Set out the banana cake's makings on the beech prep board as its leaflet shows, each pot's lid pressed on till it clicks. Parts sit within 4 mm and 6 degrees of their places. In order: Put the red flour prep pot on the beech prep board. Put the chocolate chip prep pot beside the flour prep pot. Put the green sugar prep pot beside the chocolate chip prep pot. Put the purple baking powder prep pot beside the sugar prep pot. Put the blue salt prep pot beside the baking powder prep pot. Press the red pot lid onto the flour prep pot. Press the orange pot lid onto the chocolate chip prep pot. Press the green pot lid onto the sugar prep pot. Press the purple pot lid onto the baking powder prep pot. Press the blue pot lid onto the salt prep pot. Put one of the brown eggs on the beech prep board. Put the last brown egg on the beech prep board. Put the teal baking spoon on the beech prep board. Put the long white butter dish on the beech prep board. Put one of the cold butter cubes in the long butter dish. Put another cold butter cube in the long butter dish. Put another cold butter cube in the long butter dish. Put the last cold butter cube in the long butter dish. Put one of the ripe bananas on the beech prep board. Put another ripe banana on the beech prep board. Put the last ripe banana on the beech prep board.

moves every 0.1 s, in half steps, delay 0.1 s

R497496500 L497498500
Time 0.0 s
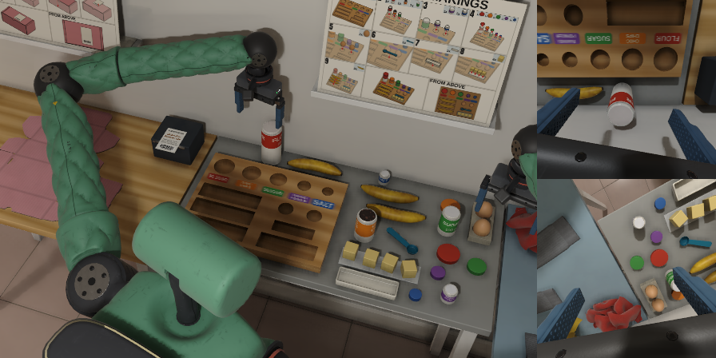C547 R632770472500600500415500552110e644737348 L497786571500600500414500552110e373750559

E509496
E529489
E549481
E555479
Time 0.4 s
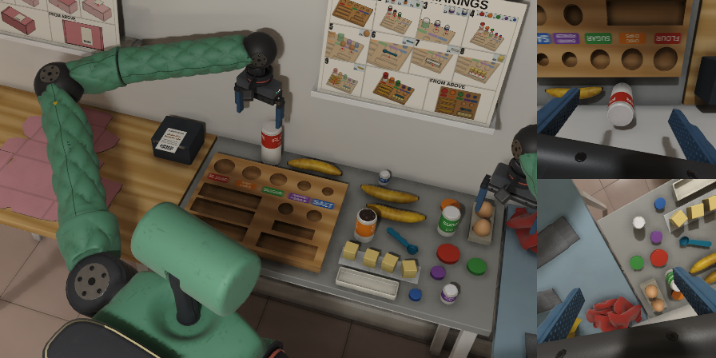C547 R632770472500600500414500552110e644737348 L497786571500600500414500552110e373750559

E540485
hold
hold
hold
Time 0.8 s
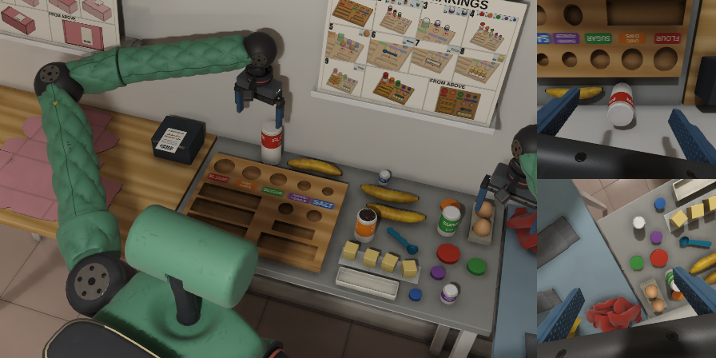C547 R632770472500600500414500552110e644737348 L497786571500600500414500552110e373750559

hold
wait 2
R489498505 L486496498
R480498514 L472496498
R462500527502498499500 L450496502
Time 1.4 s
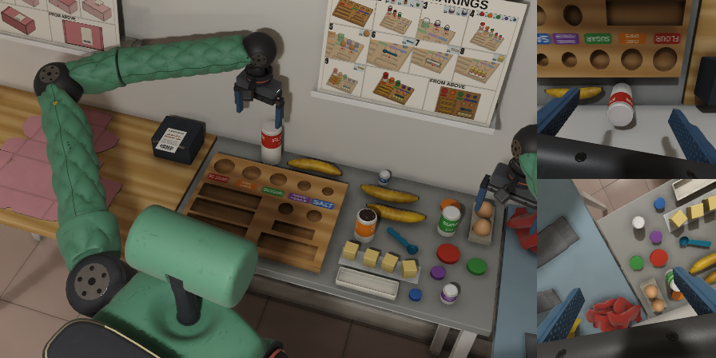C547 R632770473500600500414500552110e644737349 L497786571500600500414500552110e372751559

R446502539504498498500e496472546 L428496503
R428506553505498497500e493464559 L408494502
R417510558507496497466e492462566 L395494499
R413514560507496497500e492464571 L389494500
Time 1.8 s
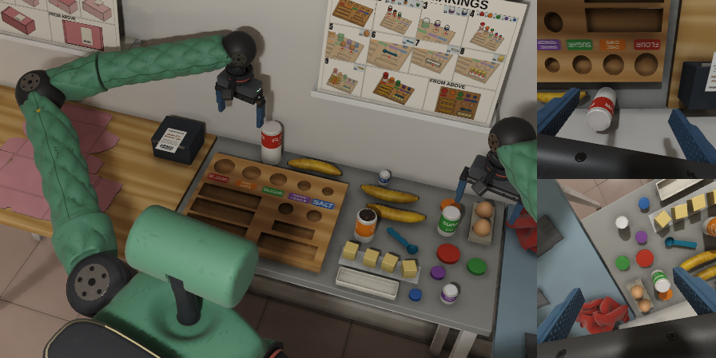C547 R621771481501600502414500551110e643731356 L482785571500600500414500552110e359754554

R414516561508496498500e490464576 L390494502
R413518564508496498500e486466582 L388494503
R414516561508496498500e485468583 L392494501
R414518561510496497500e480468587 L389494500
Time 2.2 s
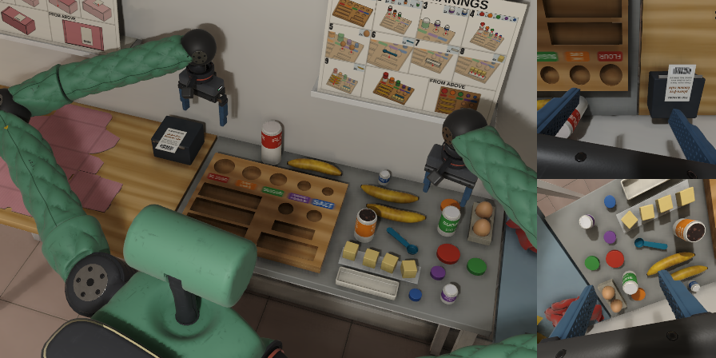C547 R602775495503600507412499548076e640723371 L458785572500600500414500552110e339761544

R415516563510496497500e476468589 L389492500
R419514561507496497500e475472592 L393492498
R419514563507494497500e472474594 L393492498
R418516564508494498500e466474596 L391492499
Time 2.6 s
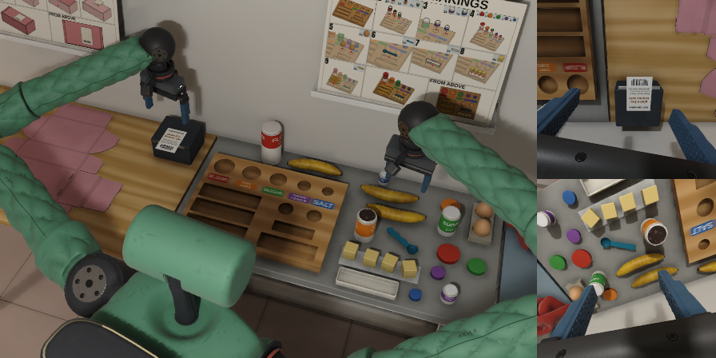C547 R583779509506599513411499545076e635715388 L434784572500600500414500552110e322770531

R417516562508496498500e463478593 L391494499
R417514558510496497500e460480592 L394492500
R421514553509496496500e460482588 L402492499
R449508531e472490562 L439494498
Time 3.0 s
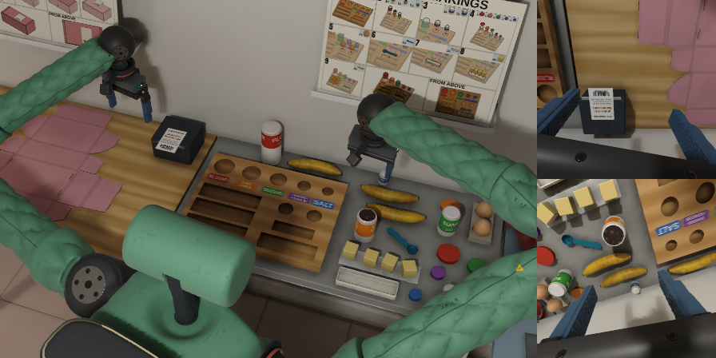C547 R564783523507598519409499542076e627709407 L409783573500600500414500552110e309780517

R479504512503500501500e488500530 L477498498
R496500502 L498496496
R497500499 L498496496500500500500
R492498502 L495496498
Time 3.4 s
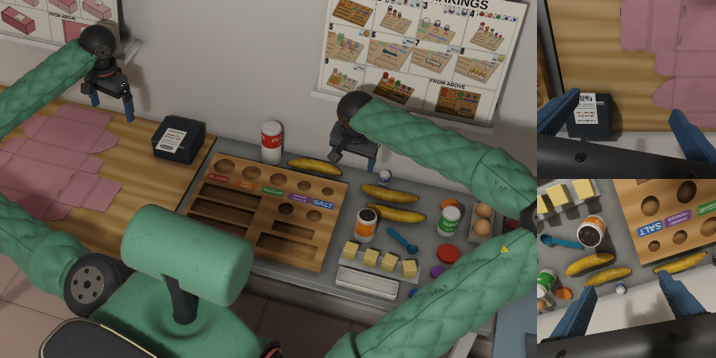C547 R556785528508597521409499541076e623707414 L401783573500600500414500552110e305783512

R490498503502498499500 L492496497
R492498502 L492496497e502498499
R494500501 L494496496e503498501
R495500503 L496494497e503498501
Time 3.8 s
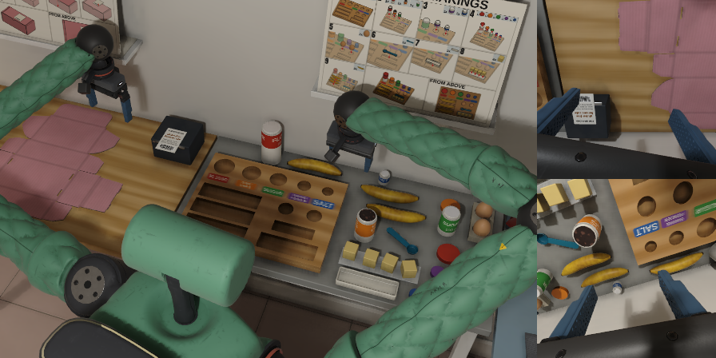C547 R554785529508597522409499540076e622707416 L399783573501600500414501552110e304784511

R495500503 L496496497e503498501
R494498501502500499500 L495496498e502498499
R494498501 L494496496e502498499
R494498501 L494496496e503498501
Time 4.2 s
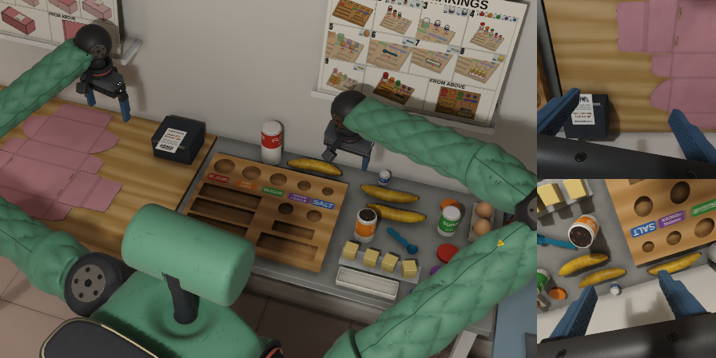C547 R553786530508597522409499540076e621706417 L398783573500600500414501552110e304784511

R493500503 L494496496e503498501
R493500503e494504516 L495496498e497486495
R494500501502500499500 L495496498
R494498501 L494494496501500502500
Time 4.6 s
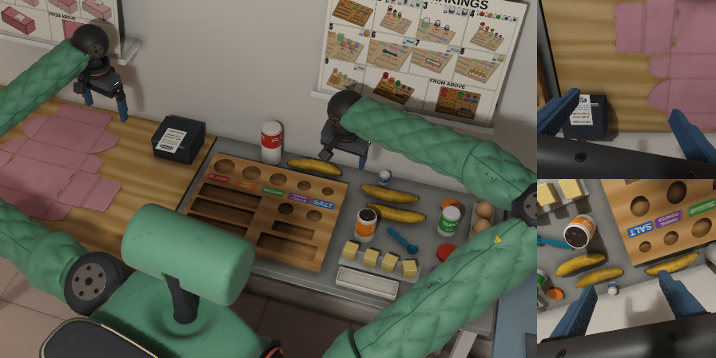C547 R551786531508597522409499541076e620706419 L396783573500600500414501552110e303784509

R492498502 L492492497
R492500502 L492494497
R495500503 L492494497
R495498503502500499500 L492494497
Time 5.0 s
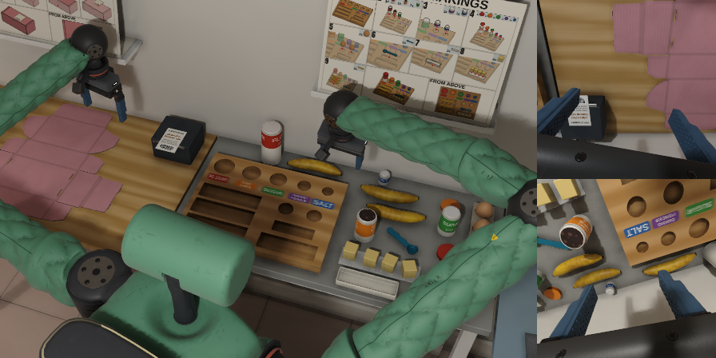C547 R549786532509597523409499540076e619706420 L395783573500600500414500552110e303783508

R495498503 L494494496
R492498502 L495496498
R478502510502498499500 L492496497
R449510531505498497500e461494561 L483496497
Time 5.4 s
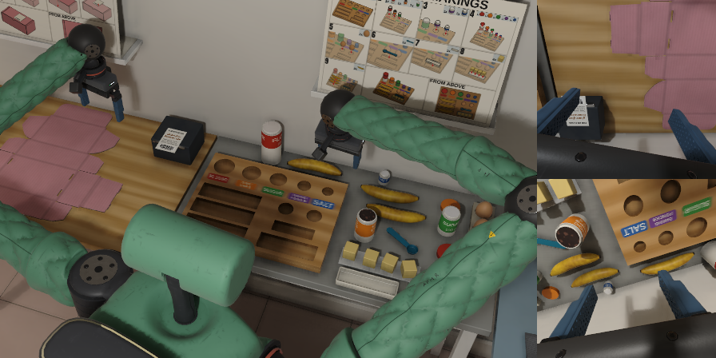C547 R548787533509597524409499541076e618705422 L394782573500600500414500552110e302782507

R422516551507496497500e441490584 L481498498
R414516561507496497500e433494592 L488498499
R419514566507496497500e432502593 Le501494502
R427512569507494497500e434508589
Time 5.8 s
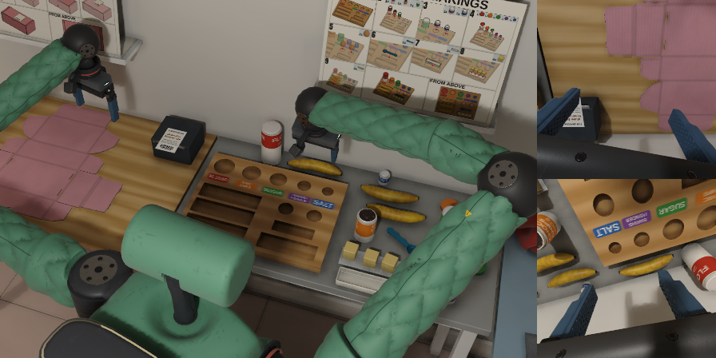C547 R533790544511595528408500538076e607703436 L390783573500600500414500552110e300782504

R431510573506494499500e433514588
R434510579506494499500e433520588
R438514583505492497500e434530589
R445520584504492498500e439536585
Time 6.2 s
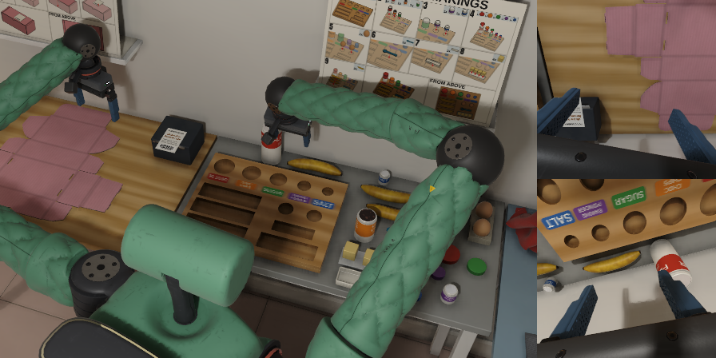C547 R517793561512594532406500534076e593704453 L391782573500600500414500552110e300781504

R454524580504494500500e444540578
R465528570504494500500e453542567
R479526552504496500500
R490520529504498500500
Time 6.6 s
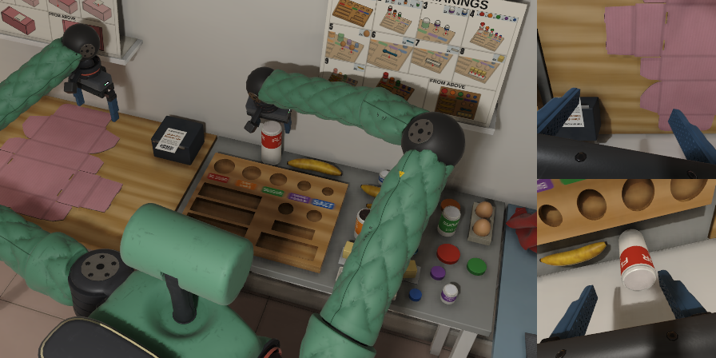C547 R506799579511593534404500529076e581711468 L390782573500600500414500552110e300781504

R496510515
hold
R500498500
R501498497
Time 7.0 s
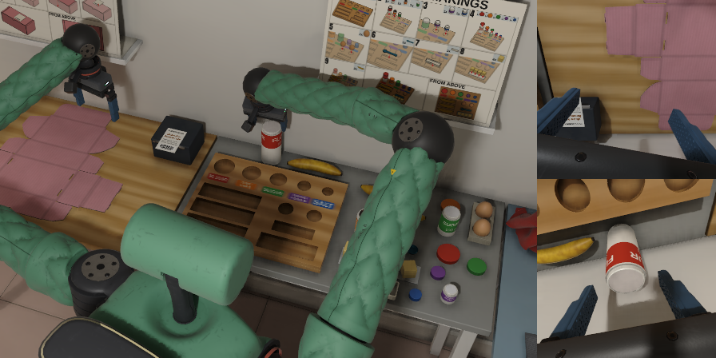C547 R504803583511593536404500528076e579714472 L391782573500600500414500552110e300781504

hold
hold
hold
R502494495 L500494496
L502492495
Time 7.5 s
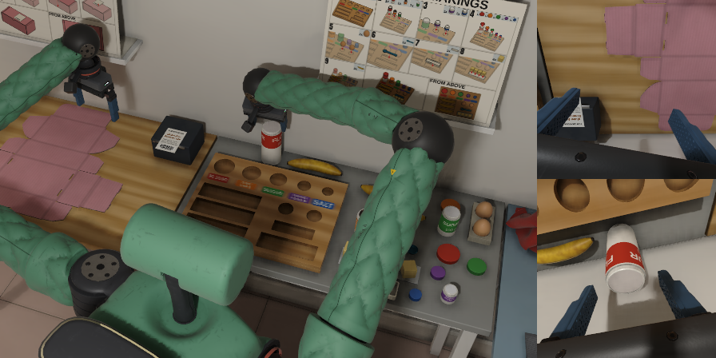C547 R504803583511593536404500528076e579714472 L390782573500600500414500552110e300781504

hold
R501496497
hold
hold
R502500499
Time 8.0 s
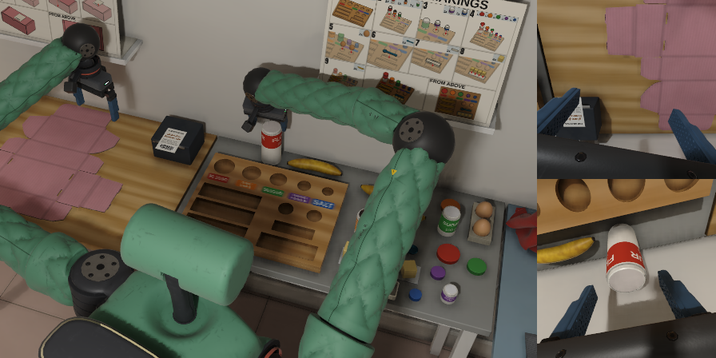C547 R504802583511593536404500528076e579714472 L391782573500600500414500552110e300781504

R504504503
R506514508
R506526513
R506534513
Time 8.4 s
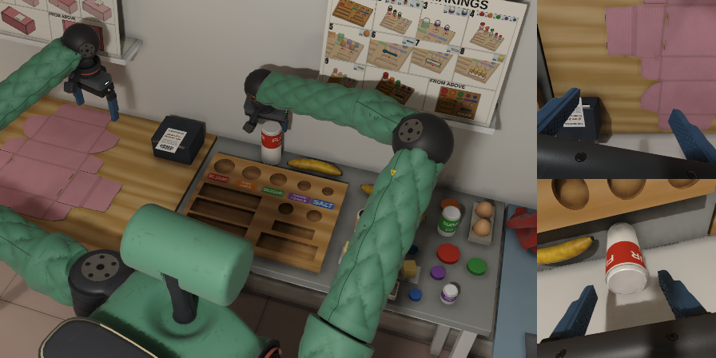C547 R505805585510593536404500528076e579715473 L391782573500600500414500552110e300781504

R505536511e486528527
R504530509
R503518505
R503508501
